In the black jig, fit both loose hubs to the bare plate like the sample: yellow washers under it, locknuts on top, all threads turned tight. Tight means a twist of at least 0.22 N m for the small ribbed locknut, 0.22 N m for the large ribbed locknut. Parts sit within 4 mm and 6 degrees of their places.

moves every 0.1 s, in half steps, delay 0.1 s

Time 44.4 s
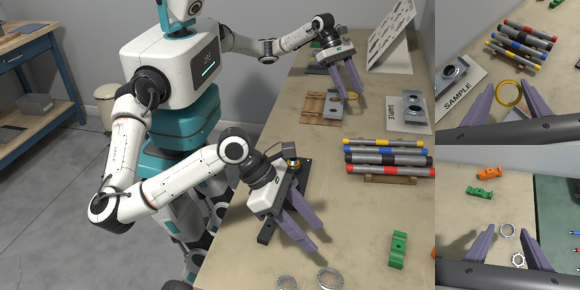C536 R535658365557578474458500409055e430639380 L605658509528577442410500456057e546646597

B514500475
R500498503 L498498504
R501496504 L498498507
R501498502
hold
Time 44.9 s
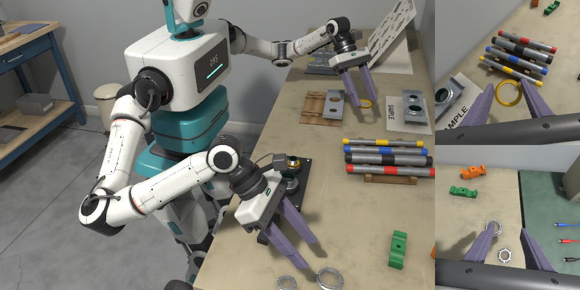C536 R532658360556578471454500411055e428639380 L608658502526576441409500460057e552646593

hold
hold
L483502485500502500500
L465504469500504500500
L445506449500508500500
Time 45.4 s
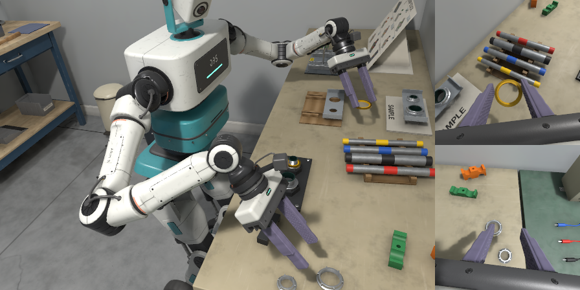C536 R532658360556578471454500411055e428639380 L604658499525576441408500461057e553647591

L431506437500510500500
L423508430500512500500
L422508429500512500500
L422508429498510501500
L422506429498510501500e506522442
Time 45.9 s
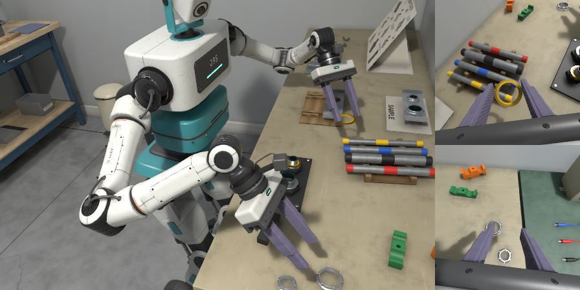C536 R532658360555578471454500411055e428639380 L584660480520576439405500470057e554651581

L422508429500512500500e504522436
L421508427500512500500
L422508429500512500500
L422506429498512501500
L422508429498512501500
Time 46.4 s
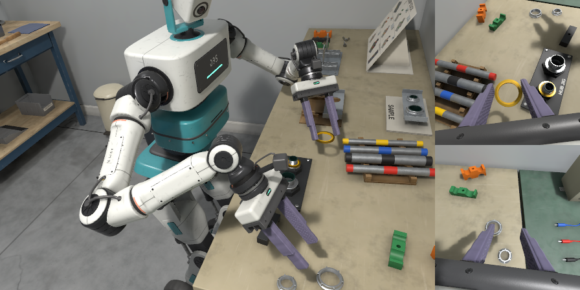C536 R532658360555578471454500411055e428639380 L563662461513576437402500480057e555656563

L420508430500510500500
L420508430500510500500
L423508430500512500500
L423508430498512501500e479508428
L427512435498510501500
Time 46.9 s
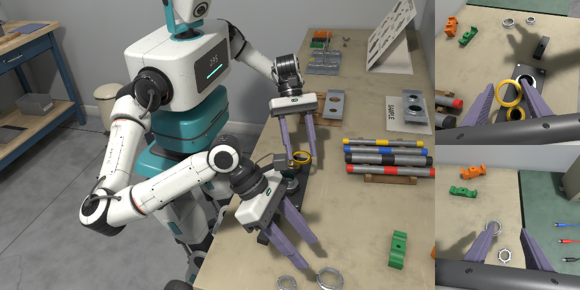C536 R532658360555578471454500411055e428639380 L541665441506577436400500491057e552658543

L453526458
L481536482
L498528497498502501500
hold
hold
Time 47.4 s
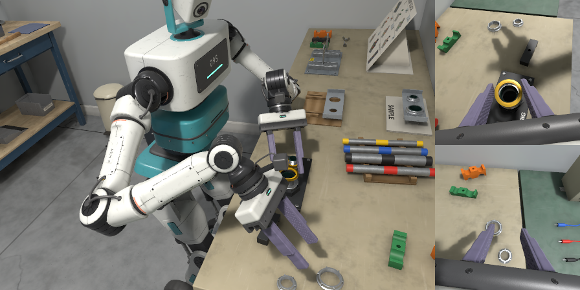C536 R532658360556578471454500411055e428639380 L535671436504576435400500494057e549660540

hold
L498506501
L497514500
L498522501
L500524500
L500524500
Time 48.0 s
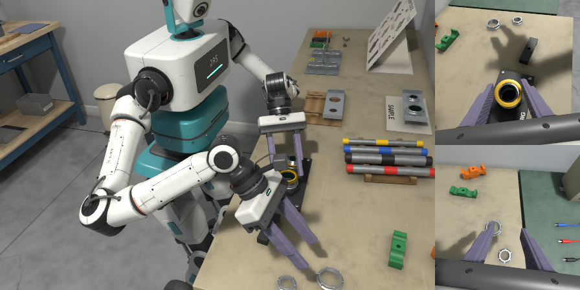C536 R532658360556578471454500411055e428639380 L535674436504576435400500494057e548662542

L500522500
L501514502
hold
hold
hold
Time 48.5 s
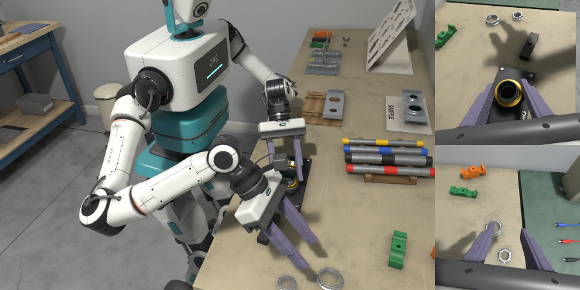C536 R532658360556578471454500411055e428639380 L535678436504576435400500494057e547663543

L500500500502500499510
hold
hold
hold
hold
hold
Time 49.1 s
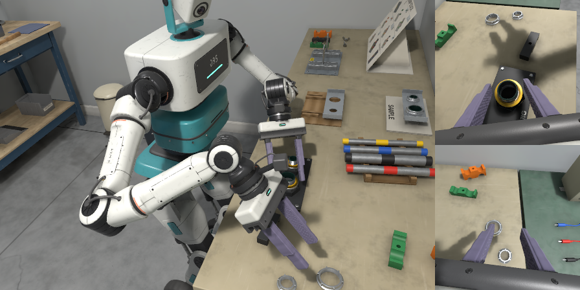C536 R532658360556578471454500411055e428639380 L535678436504576436400501494067e547663543

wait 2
L499482506
L499458511
L499434518
L498418524501500502500
L498408527e520464474
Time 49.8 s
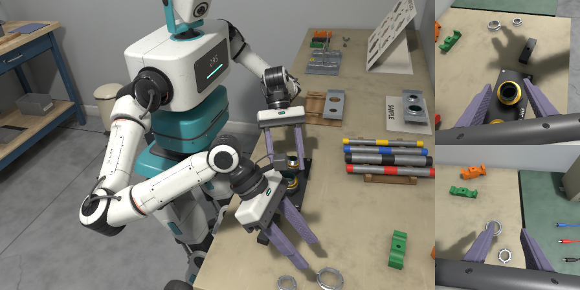C536 R532658360556578471454500411055e428639380 L535665439504576436400500494067e551658540

L498406527e524456472
L497408525e542428483
L498414524e554408498
L499430521e540426502
L499450516e524448502
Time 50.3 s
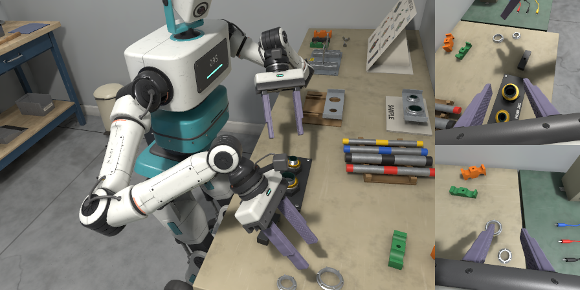C536 R532658360556578471454500411055e428639380 L534641446504577436400500493067e561640537

L501474507e512472503
hold
L500500500
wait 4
L500502500
hold
